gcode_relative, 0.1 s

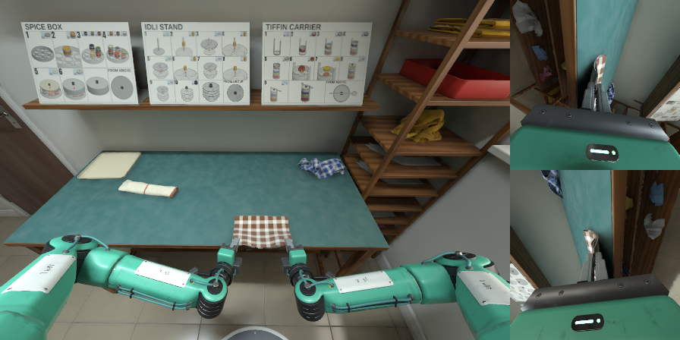R 449 -122 825, 91 9 -41, -40 -4 -91, 4. L 450 69 826, 89 -20 -40, 40 -5 91, 5. Base. Head 0 42. Camera 138 0 1470, 74 0 -67, 0 -100 0

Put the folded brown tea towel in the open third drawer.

T1 G91 G1 X3.5 Y1.2 Z10.1 A0.0 B2.9 C0.0 S1.2
T2 G91 G1 X2.1 Y1.2 Z10.0 A0.0 B2.6 C0.0 S6.9
